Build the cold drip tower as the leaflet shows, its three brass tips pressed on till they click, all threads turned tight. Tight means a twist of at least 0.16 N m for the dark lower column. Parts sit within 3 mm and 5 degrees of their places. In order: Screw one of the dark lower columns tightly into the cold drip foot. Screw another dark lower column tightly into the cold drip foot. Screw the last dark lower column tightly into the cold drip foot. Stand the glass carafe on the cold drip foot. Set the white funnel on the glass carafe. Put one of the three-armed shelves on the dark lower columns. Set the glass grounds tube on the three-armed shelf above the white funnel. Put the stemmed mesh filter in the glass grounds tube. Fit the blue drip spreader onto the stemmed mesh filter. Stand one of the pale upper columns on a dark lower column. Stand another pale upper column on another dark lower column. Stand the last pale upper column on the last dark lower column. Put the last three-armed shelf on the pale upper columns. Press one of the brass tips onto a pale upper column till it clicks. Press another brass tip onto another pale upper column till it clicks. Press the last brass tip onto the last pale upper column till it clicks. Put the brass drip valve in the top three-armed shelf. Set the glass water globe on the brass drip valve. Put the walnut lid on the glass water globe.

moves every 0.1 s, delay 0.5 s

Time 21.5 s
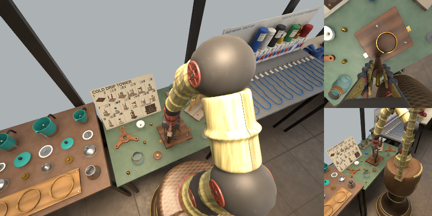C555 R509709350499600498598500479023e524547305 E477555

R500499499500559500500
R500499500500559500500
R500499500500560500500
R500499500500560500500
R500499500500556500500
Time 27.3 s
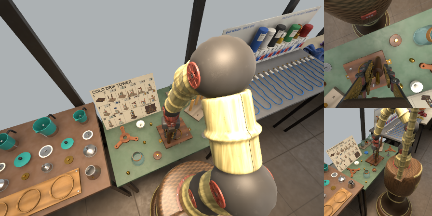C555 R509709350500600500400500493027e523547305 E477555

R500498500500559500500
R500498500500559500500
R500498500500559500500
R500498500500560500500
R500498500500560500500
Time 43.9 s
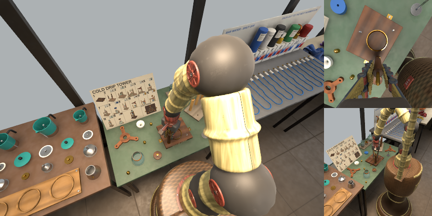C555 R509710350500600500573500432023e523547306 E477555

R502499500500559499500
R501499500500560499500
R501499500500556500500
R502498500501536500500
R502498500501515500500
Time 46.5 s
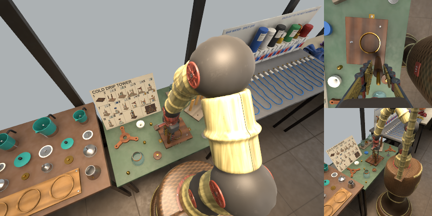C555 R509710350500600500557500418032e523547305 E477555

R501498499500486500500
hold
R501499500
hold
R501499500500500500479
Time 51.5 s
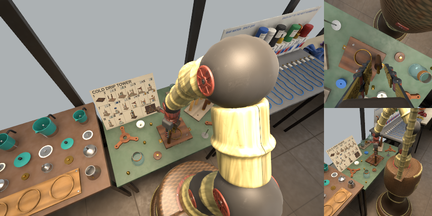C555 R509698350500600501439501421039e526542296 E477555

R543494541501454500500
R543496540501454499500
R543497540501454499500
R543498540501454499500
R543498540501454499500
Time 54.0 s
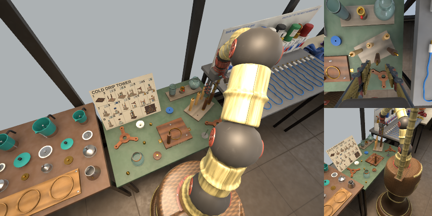C555 R578686416500600500592500538042e554558332 E477555

hold
R499509498501500500500
R499520498
R499530497
R499532499
R499535498
R499535498
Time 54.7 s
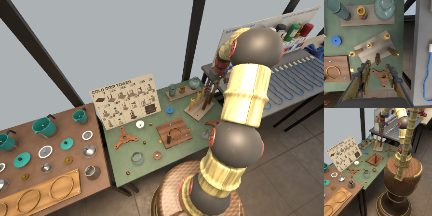C555 R578686416500600500592500538042e554558332 E477555

R500529499
R499522498
R499511498
R499503498
hold
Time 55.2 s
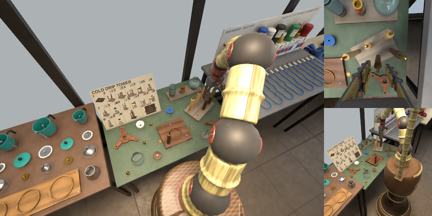C555 R578701415500600500592500538042e555564337 E477555

hold
hold
hold
R500498499501500500474
hold
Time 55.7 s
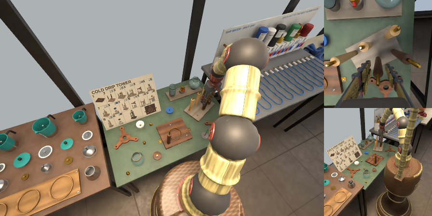C555 R577711415500600501592500538042e556569341 E477555

hold
hold
hold
hold
hold
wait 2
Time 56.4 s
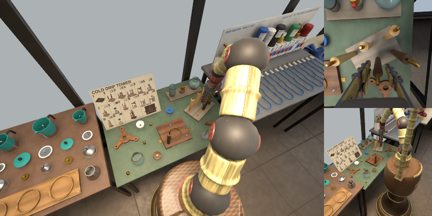C555 R578711415500600501592500538042e557569341 E477555

hold
hold
hold
hold
R499498499500500500490
hold
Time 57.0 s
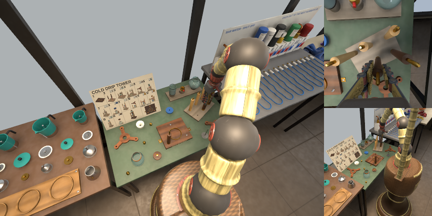C555 R578711415500600501592500538024e557569341 E477555

hold
hold
hold
hold
hold
hold
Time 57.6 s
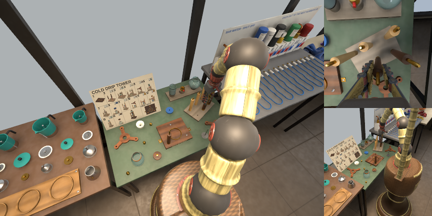C555 R578711415500600501592500538023e556569341 E477555

hold
hold
R499497498
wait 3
R500489499
R498479498500498500500
R490466494500489500500
R479460489500476499500
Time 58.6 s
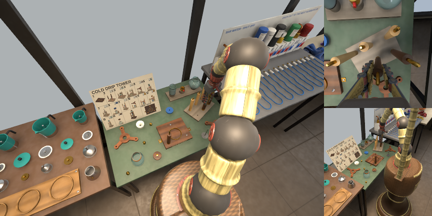C555 R577711415500600501592500538023e556569341 E477555

R467462483499462499500
R458472478499452500500
R454483475498446501500
R454489475499444501500
R454493476499444501500
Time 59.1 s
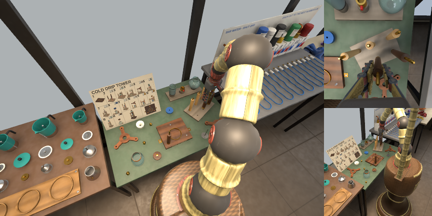C555 R575702414500600502588499547023e555565337 E477555

R454496475499445501500
R454499475499445501500
R454502475499445501500
R454505475499445501500
R454508475499445501500
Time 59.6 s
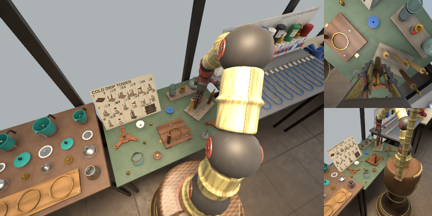C555 R554692404500600500520499598023e544554326 E477555

R454513475499445502500
R456516477499447502500
R465521481500457502500
R477524486500471502500
R489517493500485502500
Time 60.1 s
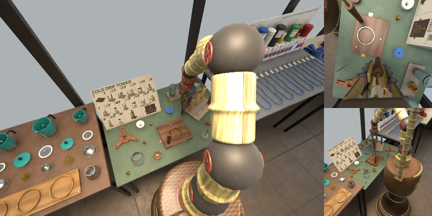C555 R531693392501600499431501572023e534549319 E477555

R497506498
hold
hold
hold
hold
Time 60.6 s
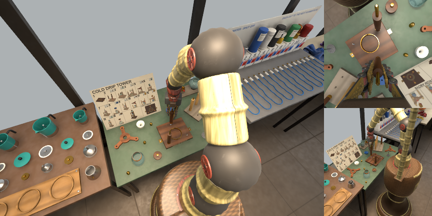C555 R513703383500600498400500508023e526552320 E477555

R502499500
hold
hold
hold
hold
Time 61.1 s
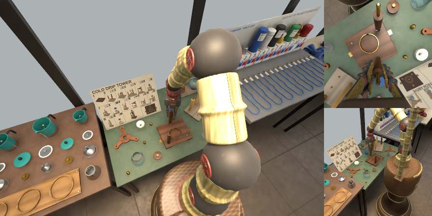C555 R513704383499600499400499506023e525552321 E477555

R501500499
R501502500
R501503500499500500500
R501503499
R501503499
R501503499
R501503499
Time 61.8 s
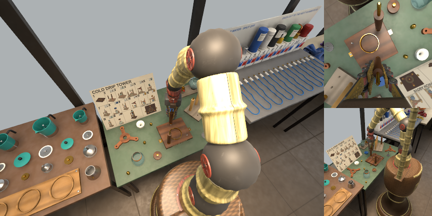C555 R513705383499600499400499506023e525553321 E477555

R500503499
R500504499
R500503499
hold
R501498500
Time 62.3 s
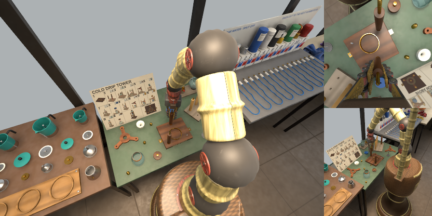C555 R514707383499600498400500506023e525554323 E477555

hold
hold
hold
hold
hold
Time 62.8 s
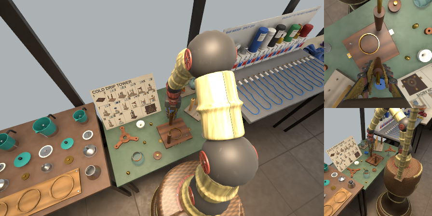C555 R513709384499600498400500506023e525555325 E477555

R501498501501523499500
R502499501501546499500
R502499500500559499500
R502499500500560499500
R502499500500560499500
R502499500500560499500
R502499499500560499500
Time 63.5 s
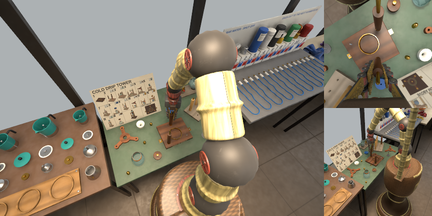C555 R514709383499600498401500515023e525555324 E477555

R502499499499560499500
R502499499499561500500
R502499499499561500500
R501499498499560500500
R501499498499560500500
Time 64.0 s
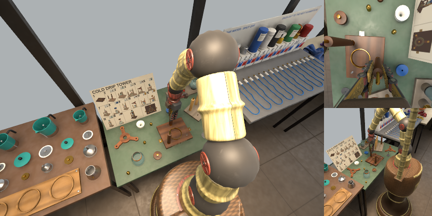C555 R514709383497600500462499593023e526555324 E477555

R501499498500560500500
R501499498500560500500
R500499499500559500500
R500499499500559500500
R500499499500560500500
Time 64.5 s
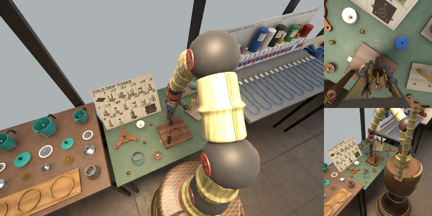C555 R514709383498600502561500579023e526554323 E477555

R500499499500560500500
R500499499500560500500
R500499500500559500500
R500499500500559500500
R500499500500560500500
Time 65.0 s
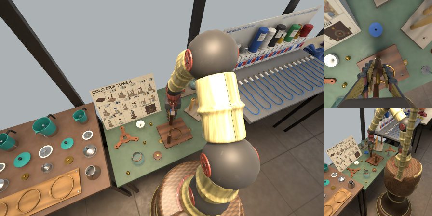C555 R514709383500600502599500488023e525554322 E477555

R500499501500560500500
R500499501500560500500
R500499501500559500500
R500499501500559500500
R501499501500560500500
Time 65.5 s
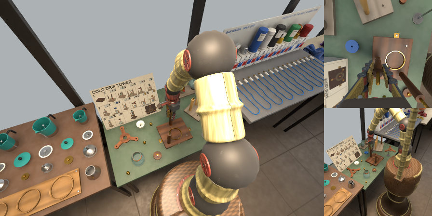C555 R513709383502600501539500408023e524554323 E477555

R501499501500556500500
R501499501500537500500
hold
hold
hold
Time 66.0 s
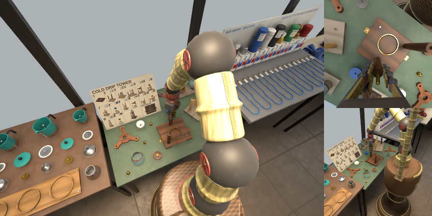C555 R513709383501600499441500420023e524555324 E477555

R501498499500500500500
hold
hold
hold
R501499500500499500510
R501499501500499500509
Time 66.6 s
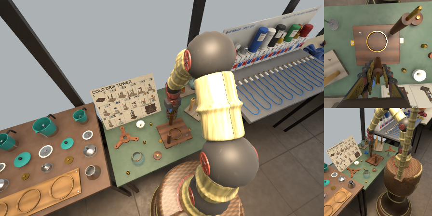C555 R513709383500600498408500461023e525555324 E477555

R501499501500497500500
R501499501500492500500
R501499500500474500500
R500499499500454501500
R500498498500443502500
R501498499500441502500
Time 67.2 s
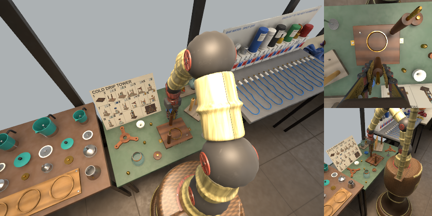C555 R513709383500600498408500461023e525555324 E477555

R501498499500441501500
R501498499500441501500
R500498499500441501500
R501499499500441501500
R501499499500440501500
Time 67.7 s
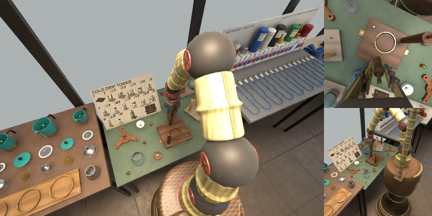C555 R513709383501600498442499419032e525555324 E477555

R501498499499440501500
R500498499499441501500
R500498499500441501500
R501499499500441501500
R501498499500441501500
